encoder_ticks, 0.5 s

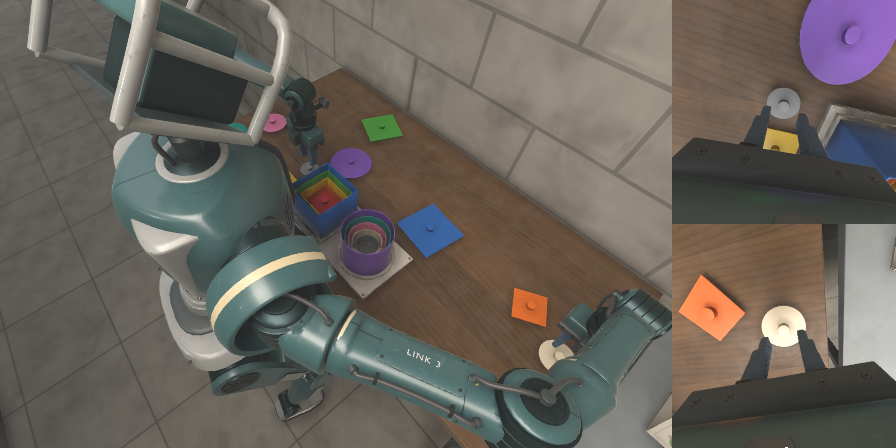R joints 91 58 -110 65 -81 74 -4, 520 -474 59, 0 0 -100, 16 -99 0, 37. L joints 74 74 -91 133 -105 80 -111, 317 276 59, 1 0 -100, 15 -99 0, 37. Torso joints 375. Base. Camera 30 -425 811, 26 50 -83, 87 -49 -2
3088,2706,799,2783,1128,2887,2003,37,2885,2890,1011,3557,851,2963,782,37,375,0,0,2048

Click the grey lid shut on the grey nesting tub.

3088,2707,799,2783,1128,2887,2003,38,2842,2874,988,3531,798,2922,786,37,375,0,0,2048
